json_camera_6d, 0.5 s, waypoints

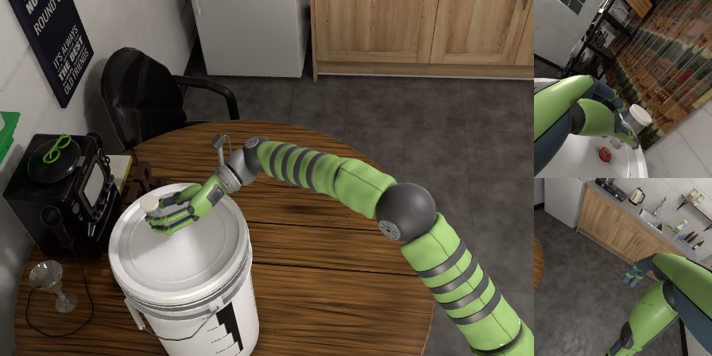R 698 -92 1205, 9 64 77, 15 -77 62, 118, tips 15 -28 141, 23 110 144, 6 110 144. L -237 68 1275, -92 23 33, 7 -72 69, 25, tips 20 -29 149, 24 -69 145, 7 -68 145. Camera 1526, -9 -64 -77
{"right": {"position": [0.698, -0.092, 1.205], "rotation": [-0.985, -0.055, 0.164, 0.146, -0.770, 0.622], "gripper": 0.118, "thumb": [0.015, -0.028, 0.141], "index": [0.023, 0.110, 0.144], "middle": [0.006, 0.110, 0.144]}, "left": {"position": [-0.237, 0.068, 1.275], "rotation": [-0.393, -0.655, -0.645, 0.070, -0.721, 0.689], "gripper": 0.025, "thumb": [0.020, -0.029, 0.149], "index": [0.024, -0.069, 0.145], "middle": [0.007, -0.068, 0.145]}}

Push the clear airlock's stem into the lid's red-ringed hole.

{"right": {"position": [0.697, -0.092, 1.205], "rotation": [-0.985, -0.054, 0.164, 0.146, -0.770, 0.621], "gripper": 0.118, "thumb": [0.015, -0.028, 0.141], "index": [0.023, 0.110, 0.144], "middle": [0.006, 0.110, 0.144]}, "left": {"position": [-0.234, 0.081, 1.295], "rotation": [-0.418, -0.649, -0.636, 0.076, -0.722, 0.687], "gripper": 0.010, "thumb": [0.019, -0.077, 0.137], "index": [0.019, -0.033, 0.129], "middle": [0.005, -0.047, 0.136]}}
